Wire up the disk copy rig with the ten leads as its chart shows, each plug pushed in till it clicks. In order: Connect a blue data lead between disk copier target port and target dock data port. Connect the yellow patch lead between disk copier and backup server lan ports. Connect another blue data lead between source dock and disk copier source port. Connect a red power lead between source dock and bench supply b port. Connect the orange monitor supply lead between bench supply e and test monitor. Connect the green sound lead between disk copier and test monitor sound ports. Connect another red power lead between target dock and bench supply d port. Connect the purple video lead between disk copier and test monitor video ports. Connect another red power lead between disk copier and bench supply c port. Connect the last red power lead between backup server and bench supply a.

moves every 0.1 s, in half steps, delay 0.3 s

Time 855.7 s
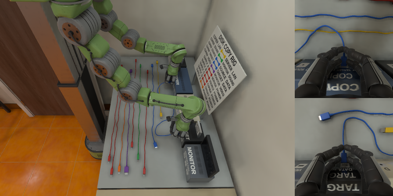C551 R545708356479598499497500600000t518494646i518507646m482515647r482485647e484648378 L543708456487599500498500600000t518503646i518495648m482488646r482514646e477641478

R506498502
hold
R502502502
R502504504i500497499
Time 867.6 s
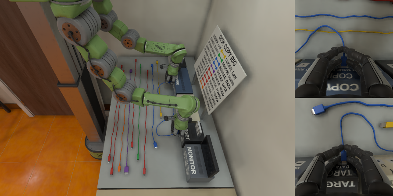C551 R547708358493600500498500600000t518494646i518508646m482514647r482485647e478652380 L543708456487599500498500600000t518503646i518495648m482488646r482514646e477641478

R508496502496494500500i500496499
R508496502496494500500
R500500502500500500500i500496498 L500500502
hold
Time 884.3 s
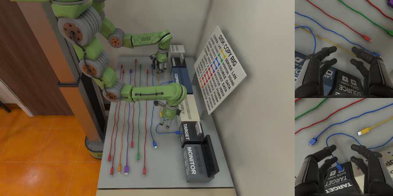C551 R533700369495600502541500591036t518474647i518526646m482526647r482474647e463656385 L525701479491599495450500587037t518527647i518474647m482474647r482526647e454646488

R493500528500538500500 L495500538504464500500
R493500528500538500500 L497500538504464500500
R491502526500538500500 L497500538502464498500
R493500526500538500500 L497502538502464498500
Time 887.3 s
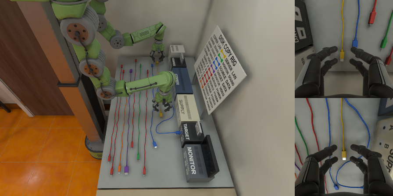C551 R528709397500600503600500502029t518478646i518523646m482522647r482477647e452659390 L524709517500600497400500497028t518522647i518478647m482478647r482522647e452652493

R498518500t500506498i500491498m500491497r500509497 L496518498i500497501m500498501r500503501
R498516498t500496502i500505503m500507503r500494503 L498516500m500494502r500506502
R498510498i500504502m500506502 L498510500
Rm500508503r500493503 L498504500
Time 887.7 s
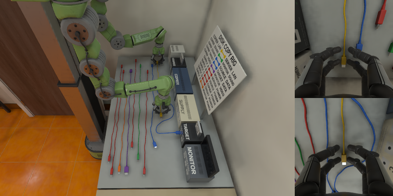C551 R528715397500600503600500504015t518484645i518515644m482513644r482486644e451660390 L525715516500600497400500497014t518516645i518487645m482486645r482514644e452653493

Rm500504501r500497501
R498500500t500503500i500497500m500498500r500502500 Lt500498500i500503500m500502500r500498500
Rt500505500i500495500m500495500r500505500 Lt500495500i500505500m500504500r500496500
R498502500t500505500
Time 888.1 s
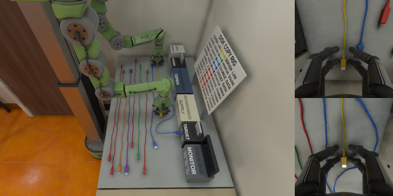C551 R528717396500600503600500504023t518480647i518519646m482520647r482481647e451660390 L525717516500600497400500497023t518520646i518481647m482481646r482519646e452653492

Rt500505500i500495500m500495500r500505500 Lt500495500i500505500m500504500r500496500
Rt500505500i500495500m500495500r500505500 Lt500495500i500505500m500504500r500496500
Rt500505500i500495500m500494500r500505500 Lt500495500i500505500m500504500r500496500
R500502500500500500500t500505500i500495500m500494500r500506500 Lt500495500i500505500m500505500r500496500
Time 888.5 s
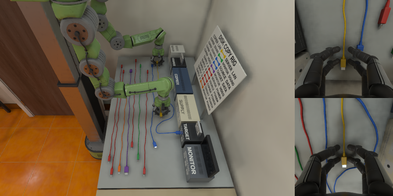C551 R528717396500600503600499504014t518485647i518515647m482516647r482484647e451660390 L525717516500600497400500497015t518515646i518485647m482484646r482517646e452653492

Rt500505500i500495500m500499499r500501499 Lt500495500i500505500m500500501r500501500
Rt500505500i500495500m500500499r500501499 Lt500495500i500505500m500499500r500501500
Rt500505500i500495500 Lt500495500i500505500r500500499
Rt500506500i500494500 Lt500495500i500506500
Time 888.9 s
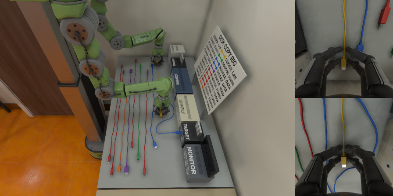C551 R528717396500600502600500503003t519491647i518510647m482513648r482485648e451660390 L525717516500600497400500497003t518509646i518490647m482486647r482515647e452653493

Rt500506499i500493499r500501500 Lt500494499i500507499
Rt500503499i500492499 Lt500495499i500505499m500501500
Rt500516491i500478488m500480491r500520491 Lt500484492i500522488m500521491r500481492
Rt500529482i500462473m500463478r500537478 Lt500472482i500539472m500538477r500464479
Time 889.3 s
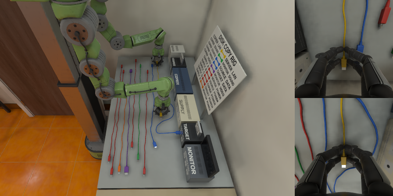C551 R528717397500600502600500504000t518494648i518508648m482514647r482485647e451660390 L525717516500600497400500497000t518507648i518493648m482486647r482515646e452653493

Rt500537472i500452457m500453464r500547465 Lt500464472i500549457m500547464r500454466
Lt500466474m500545465
Rt500534474 L498500500t500468476i500546459
Rm500455466 Li500547459m500545466r500456467
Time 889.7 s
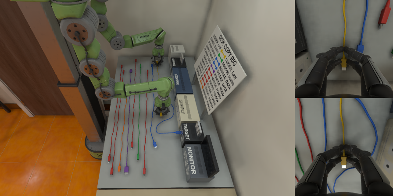C551 R528717397500600503600499504000t518497647i518505647m482512646r482487646e451660390 L525717516500600497400500497000t518503646i518495647m482488646r482513645e452653492

R496494500 L498494500
R498486500 L500486500
R500476502 L500476496
R498470508 L498470492i500548458
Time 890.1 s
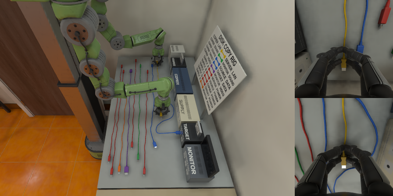C551 R528717397500600503600500504000t518497646i518506647m482511646r482487646e451660390 L525717516500600497400500497000t518502645i518494647m482488646r482512645e452653492

R498468512 L498468486
R500468514e506500502 L499470484e500486498
R500474514 L501472484
R500480512 L498480488
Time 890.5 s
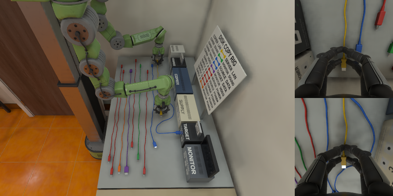C551 R528712398501600503600499504000t518497646i518506647m482511646r482487646e451660390 L525712515501600497400500496000t518502645i518493648m482489646r482512645e451652492

R498488508 L498488494
L498496496
hold
hold
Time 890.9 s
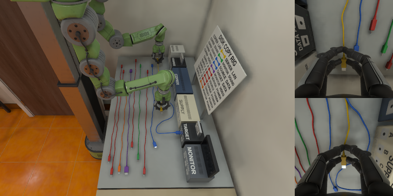C551 R528708400501600503600499504000t518497646i518506647m482511646r482487646e452660391 L525707512501600497400501497000t518502645i518493648m482489646r482512645e451650492

R500496512500492500500 L500496504500508500500
R499492526500482500500 L500492508500518500500
R501488544502474500500 L500490512500528500500
R500486556502468502500 L500488514498534500500
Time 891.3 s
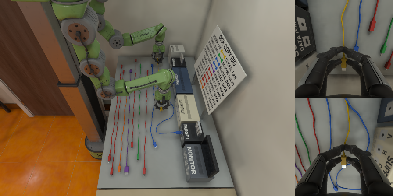C551 R528707401500600503600500506000t518497646i518506647m482511646r482487646e453659391 L525707512500600497400500499000t518502645i518493648m482489646r482512645e451650492

R500486562502462502500 L499486516498536500500
R500486562504462500500 L499486518498538500500
R500486562504462500500 L499488518498538502500
R502488562502462500500 L499490516500538502500
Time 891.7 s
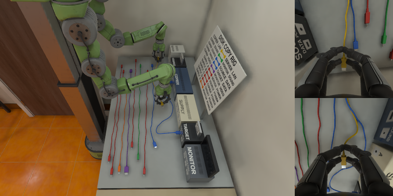C551 R528704412499600503596500528000t518497646i518506647m482511646r482487646e456659393 L525705515500600496402500522000t518502645i518493648m482489646r482512645e453649493

R502492564502462502500 L499492516500538500500
R500496562502462502500 L499496516500538502500
R500498562504462502500 L499498516500538502500
R500500562504462502500 L499498516500538502500
